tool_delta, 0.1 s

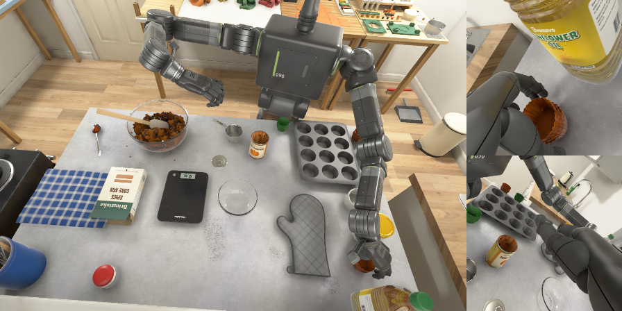R -64 562 618, 25 97 -5, 95 -26 -17, 0, tips 64 96 80, 23 81 105, 5 84 111, -13 78 106, -32 68 91. L 474 833 150, 0 100 0, -79 0 62, 76, tips 15 -1 125, 24 -92 126, 6 -93 125, -10 -40 66, -22 -39 60. Base. Camera 865, 3 82 57, 100 -4 0

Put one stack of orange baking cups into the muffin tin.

R500500500t500500500i500500500m500500500r500500500l500500500 L499500500500500500501t500500500i500501501m500501500r500500500l500500500
